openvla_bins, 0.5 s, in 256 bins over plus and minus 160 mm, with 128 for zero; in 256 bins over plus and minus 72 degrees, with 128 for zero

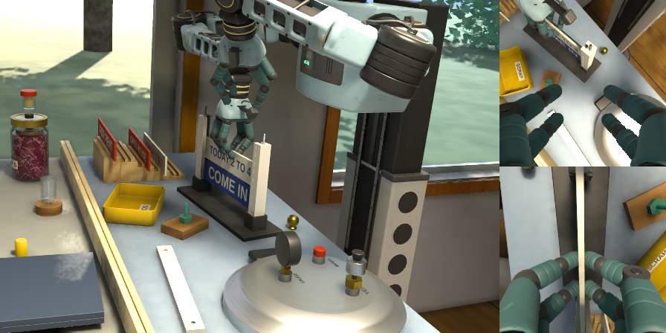R -45 -36 1440, -10 95 31, -85 8 -52, 0, tips 19 -9 129, 19 6 130, -19 6 131, -19 -8 130. L -10 -138 1181, 5 75 66, 95 17 -27, 43, tips 18 30 131, 19 -30 131, -19 -30 131, -19 30 131. Base. Camera 556, 8 -95 -30

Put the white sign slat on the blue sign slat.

128 127 128 128 128 128 0 128 106 141 128 160 153 128 161 154 128 95 154 128 128 128 128 128 128 99 128 128 128 128 128 128 128 128 128 128 128 128 128 128 128
